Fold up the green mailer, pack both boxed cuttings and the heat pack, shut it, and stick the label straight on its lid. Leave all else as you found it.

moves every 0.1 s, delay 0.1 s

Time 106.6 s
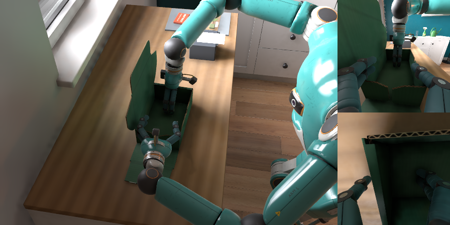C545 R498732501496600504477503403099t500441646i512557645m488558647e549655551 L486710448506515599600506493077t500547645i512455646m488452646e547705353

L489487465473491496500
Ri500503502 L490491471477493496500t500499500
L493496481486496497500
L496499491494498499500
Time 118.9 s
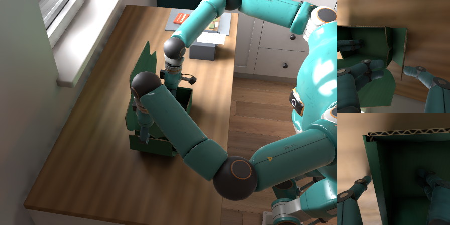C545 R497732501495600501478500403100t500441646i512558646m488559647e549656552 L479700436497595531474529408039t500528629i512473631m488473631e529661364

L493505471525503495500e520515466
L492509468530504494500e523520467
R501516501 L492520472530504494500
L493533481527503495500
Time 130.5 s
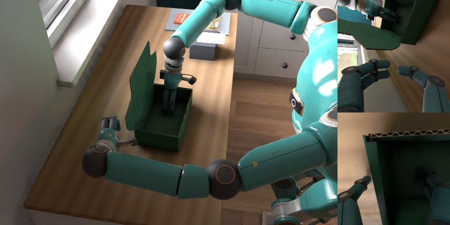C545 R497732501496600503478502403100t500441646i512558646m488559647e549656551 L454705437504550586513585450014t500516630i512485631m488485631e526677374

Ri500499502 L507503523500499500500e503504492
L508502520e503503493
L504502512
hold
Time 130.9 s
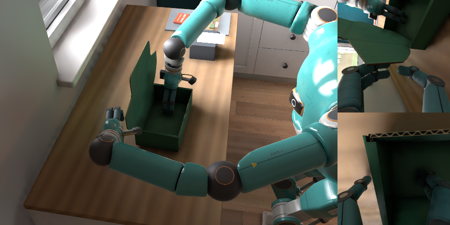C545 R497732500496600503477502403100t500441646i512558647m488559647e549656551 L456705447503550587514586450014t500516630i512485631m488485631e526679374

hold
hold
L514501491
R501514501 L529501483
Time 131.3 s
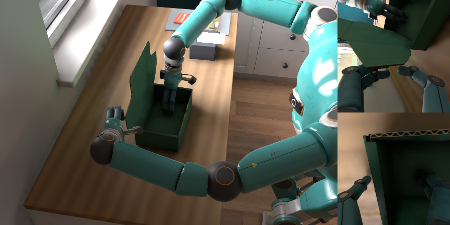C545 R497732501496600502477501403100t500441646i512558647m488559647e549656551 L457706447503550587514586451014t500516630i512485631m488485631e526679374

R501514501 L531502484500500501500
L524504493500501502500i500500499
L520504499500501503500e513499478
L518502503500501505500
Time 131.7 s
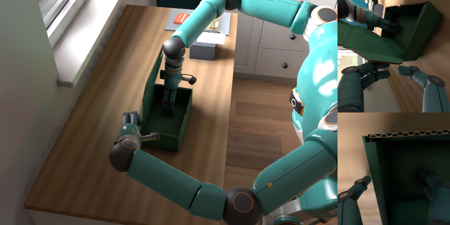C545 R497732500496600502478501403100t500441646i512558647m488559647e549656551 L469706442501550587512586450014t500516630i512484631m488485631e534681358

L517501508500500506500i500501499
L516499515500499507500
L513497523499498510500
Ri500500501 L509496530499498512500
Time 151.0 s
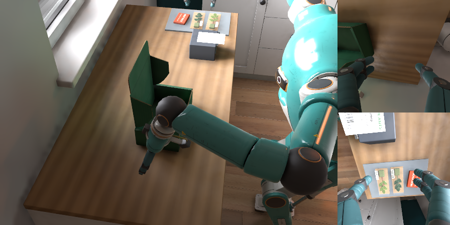C545 R531699622500600500402500521091t500443646i512551647m488551647e605642621 L479699412471592525471517406089t500556646i512451647m488450647e560647358

R526527529t500504500i500493500m500493500 Lt500492500i500512500m500512500
R525529528t500499499i500498500m500499500 Lt500491500i500512500m500512500
R523527525t500500499m500499500 Lt500491500i500512500m500512500
R518521519t500513500i500490500m500491500 Lt500491500i500512500m500512500
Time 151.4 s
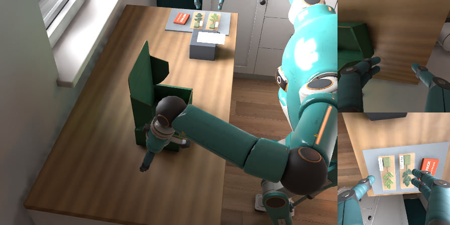C545 R544712636500600500402500521082t500448646i512547647m488547647e617645622 L479699412471592525471517406062t500545646i512467647m488465647e560647358

R513515514t500503500i500501500m500501500 Lt500489500i500505500m500505500
R507508508 Lt500488500i500505500m500506500
Lt500488500
Lt500497499i500504499m500504499
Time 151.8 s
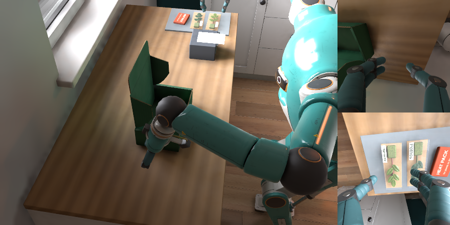C545 R548717641500600500402500521077t500452646i512547647m488546647e619645622 L479699412471592525471517406041t500532646i512476647m488475647e560647358

Lt500487496i500511497m500512497
Lt500497500i500502500m500502500
Lt500488497i500507498m500507498
R500500499 Lt500501501i500495501m500495501
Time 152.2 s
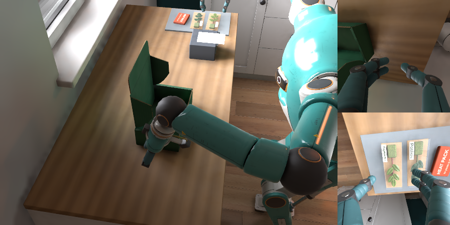C545 R548717641500600500402500521079t500452645i512548647m488548647e619645622 L479699412471592525471517406025t500523644i512482646m488481646e560647358

Lt500502501i500495501
R500499499 Lt500504502
hold
hold
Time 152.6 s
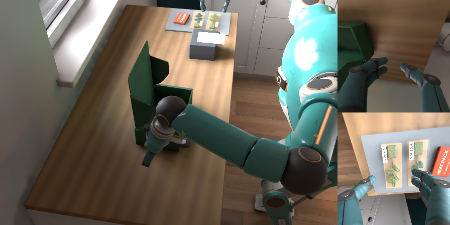C545 R548717641500600500402500521079t500451645i512548647m488548647e619645622 L479699412471592525471517406029t500523645i512478646m488478646e560647358

hold
R504510498t500504500i500495500m500495500
R507518497
R506520497
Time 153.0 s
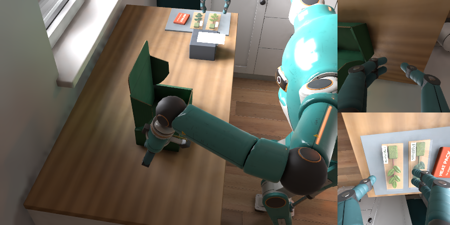C545 R550721640500600500402500521074t500454645i512545647m488545647e620645622 L479699412471592525471517406030t500524645i512478646m488477646e560647358

R502519498t500502500i500497500m500497500
R500519499t500501500
R500516500t500510499i500490499m500490499
R500510500t500504500i500497500m500497500
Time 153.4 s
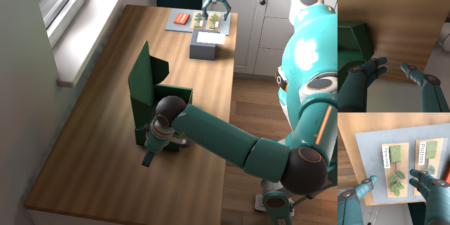C545 R550729640500600500402500521066t500458645i512540647m488540647e619646622 L479699412472593525471517406030t500524645i512478646m488477646e560647358

Rt500499500i500502500m500502500
hold
Ri500503500
Rt500505500i500495500m500495500
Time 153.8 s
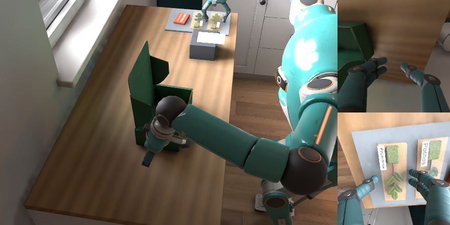C545 R551730640500600500402500521067t500457645i512541647m488542647e618646622 L479699412471592525471517406030t500524645i512478646m488477646e560647358

Rt500505500i500495500m500495500
Rt500505500i500495500m500495500
Rt500505500i500495500m500495500
Rt500505500i500495500m500495500
Rt500499500i500499500m500499500
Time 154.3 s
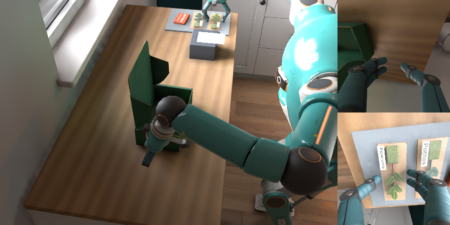C545 R550730640500600500402500521056t500463645i512536647m488536647e618646622 L479699412471592525471517406030t500524645i512478646m488477646e560647358

Rt500503500i500498500m500498500
Rt500507499i500496499m500496499
Rt500511498i500494499m500494499
Rt500509498i500493499m500493499
Rt500510498i500492499m500492499
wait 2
R501488500
R500475499
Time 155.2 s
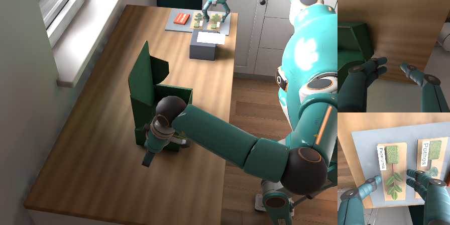C545 R550730640500600500402500521054t500464645i512535647m488535647e618646622 L479699412471592525471517406030t500524645i512478646m488477646e560647358

R499463494
R496457487
R493460472
R489468457500501500500
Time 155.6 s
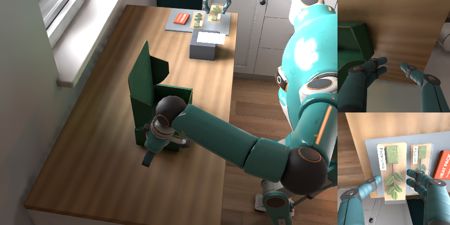C545 R550715637500600500402500521054t500464645i512535647m488535647e622644622 L479699412471592525471517406030t500524645i512478646m488477646e560647358

R486475447500502500500
R485480442499502499500
R485486440
R484492440
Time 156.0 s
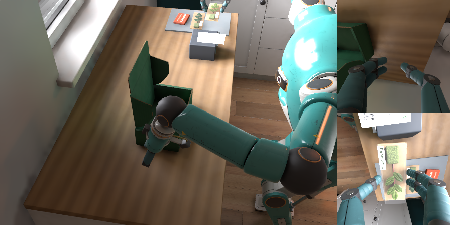C545 R544703612500600500403500523054t500464645i512535647m488535647e616643622 L479699412471593525471517406030t500524645i512478646m488477646e560647358

R484497439e469495497
R484500438e464491494
R483501438
R484503438
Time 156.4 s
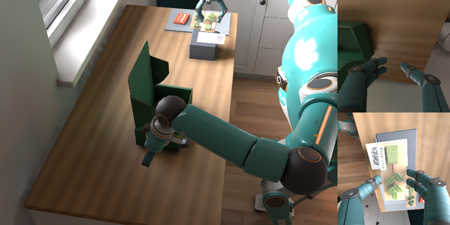C545 R538701589500600500403500523054t500464645i512535647m488535647e605641620 L479699412471593525471517406030t500524645i512478646m488477646e560647358

R484504438
R484504437
R484504438e450493474
R484504438e450492468
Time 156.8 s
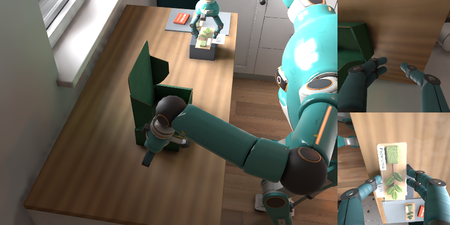C545 R530703558500600500403500523054t500464645i512535647m488535647e578638610 L479699412471593525471517406030t500524645i512478646m488477646e560647358

R484504438e452494464
R484504438e454497460
R484504438e457497455
R484503438
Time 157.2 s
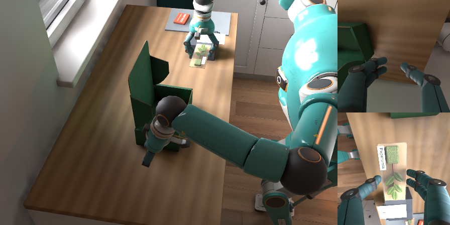C545 R524705534500600501403500524054t500464645i512535647m488535647e563636597 L479699412472593525471517406030t500524645i512478646m488477646e560647358

R483502438
R483501438
R483500439e475501444
R481500440e480502443
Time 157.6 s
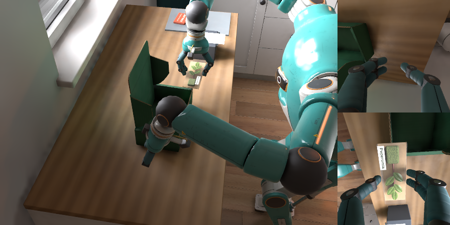C545 R517706507500600501403500524054t500464645i512535647m488535647e547636574 L479699412472593525471517406030t500524645i512478646m488477646e560647358

R472501447e484507445
R463503455499500500500e487514447
R457505465e490517448
R457509475
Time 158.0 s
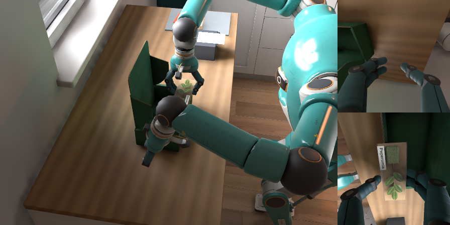C545 R503707482501600500403501524054t500464645i512535647m488535647e539642543 L479699412472593525471517406030t500524645i512478646m488477646e560647358

R470518485
R485529494
R493535499
R498537501
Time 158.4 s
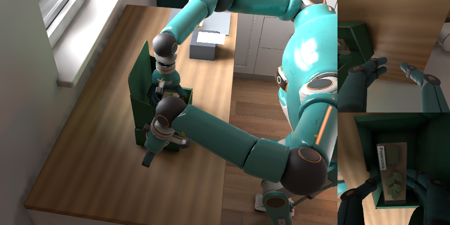C545 R492716476501600500403501524054t500464645i512535647m488535647e537651534 L479699412472593525471517406030t500524645i512478646m488477646e560647358

R499531501
R500524500e499509499
R500518500
R500514500
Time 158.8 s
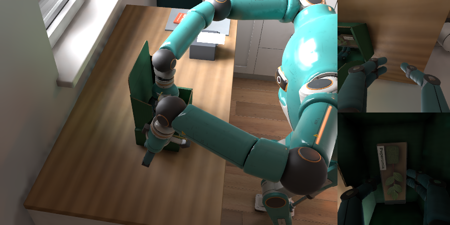C545 R492727476500600500403500524054t500464645i512535647m488535647e536656534 L479699412472593525471517406030t500524645i512478646m488477646e560647358

R500509501
hold
hold
R500498501t500505500i500496500m500496500
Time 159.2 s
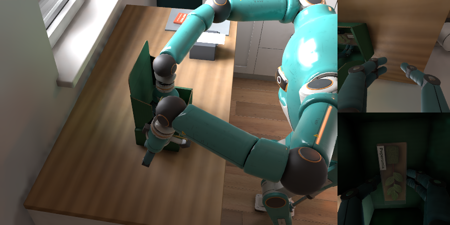C545 R492731476500600500403500523054t500464645i512535647m488535647e536658534 L479699412471592525471517406030t500524645i512478646m488477646e560647358

R500493501t500499500i500499500m500499500
R501482500t500499500i500501500m500501500
R502470500t500498500i500503500m500503500
R504457500t500497500i500504500m500504500
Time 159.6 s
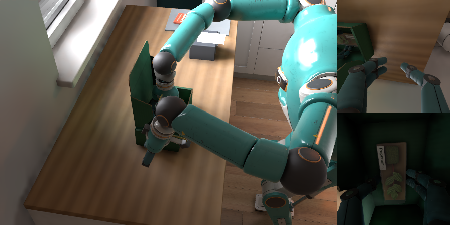C545 R492728476500600500403500524056t500462645i512536647m488536647e536656534 L479699412472593525471517406030t500524645i512478646m488477646e560647358

R509452503t500492500i500508500m500508500e504470509
R525462511t500493500e505468524
R540477521t500496500
R544489531
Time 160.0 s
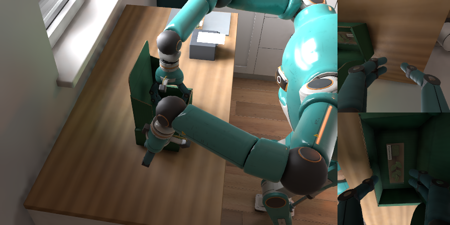C545 R497710478500600500403500524069t500456646i512542647m488542647e538644540 L479699412471592525471517406030t500524645i512478646m488477646e560647358

R541495540
R531498549e515489554
R522499557e520491556
R516500562
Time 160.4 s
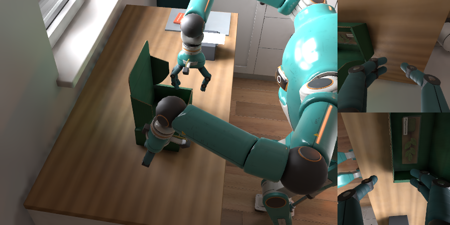C545 R515706498500600500403500524072t500455646i512544647m488544647e545636569 L479699412472593525471517406030t500524645i512478646m488477646e560647358

R513500564
R511501564
R508500563501499500500e534502547
R506500563e537502543
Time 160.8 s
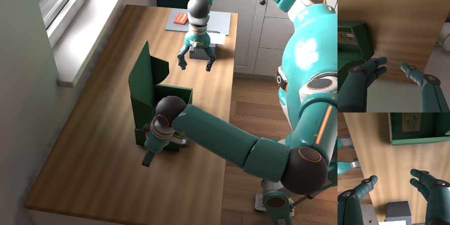C545 R520706522500600499403500524072t500455646i512544647m488544647e554637588 L479699412471592525471517406030t500524645i512478646m488477646e560647358

R506500563501498500500e539503539
R506501563e540505535
R506500564e541506531
R506500563500499499500e540506526
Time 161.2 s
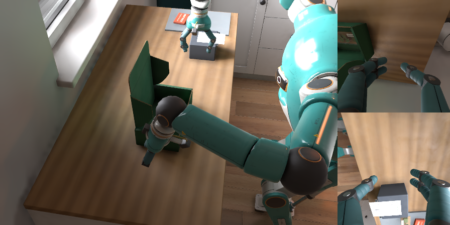C545 R523706550499600500402499521072t500455646i512544647m488544647e572638606 L479699412471592525471517406030t500524645i512478646m488477646e560647358

R505500563e538505521
R505500563501498500500e536504517
R506500564
R506500564
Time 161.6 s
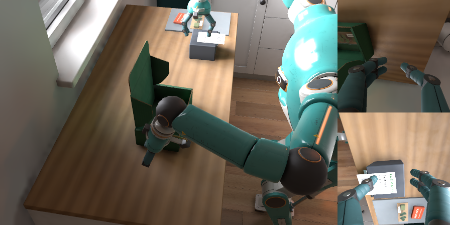C545 R525706577500600500402500519072t500455646i512544647m488544647e589640616 L479699412471592525471517406030t500524645i512478646m488477646e560647358

R505500564500499500500
R505503562500498500500
R505506561
R505511561
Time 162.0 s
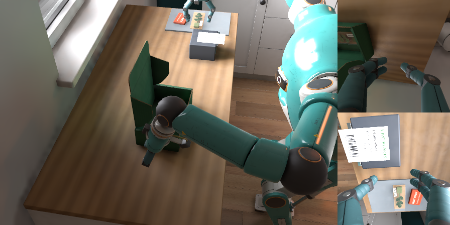C545 R527707605500600499402500518072t500455646i512544647m488544647e600643620 L479699412471592525471517406030t500524645i512478646m488477646e560647358

R506515560
R505518556
R504518549e496503500
R503515537
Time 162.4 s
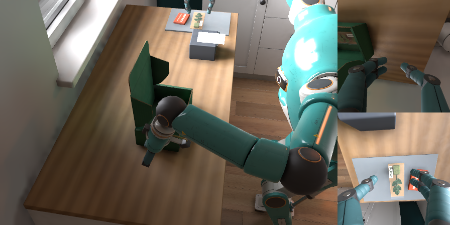C545 R530713631500600499402500517072t500455646i512544647m488544647e603646621 L479699412471592525471517406030t500524645i512478646m488477646e560647358

R502509525
R501505512
R500501504
hold
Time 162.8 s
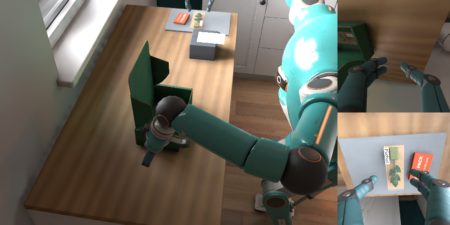C545 R531717643500600499402501517072t500455646i512544647m488544647e601647621 L479699412471593525471517406030t500524645i512478646m488477646e560647358

hold
R502509500
R503518500t500504500i500497500m500497500
R503521500t500502500i500498500m500498500
R501520500t500504500i500497500m500497500
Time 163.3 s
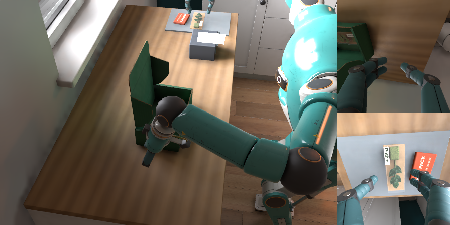C545 R531721643500600500402500517071t500456646i512544647m488544647e601648621 L479699412471592525471517406030t500524645i512478646m488477646e560647358

R501519500t500499500i500499500m500499500
R500516500t500499500
R500509500
R500503500
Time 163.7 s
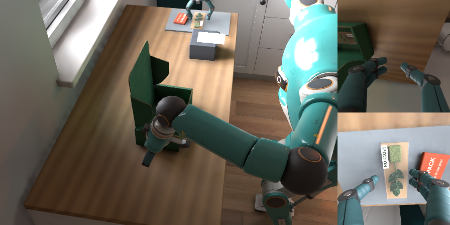C545 R532729643500600500401500517067t500457646i512542647m488542647e600650621 L479699412471592525471517406030t500524645i512478646m488477646e560647358

hold
hold
Rt500504500i500496500m500496500
Rt500505500i500495500m500495500
Rt500505500i500495500m500495500
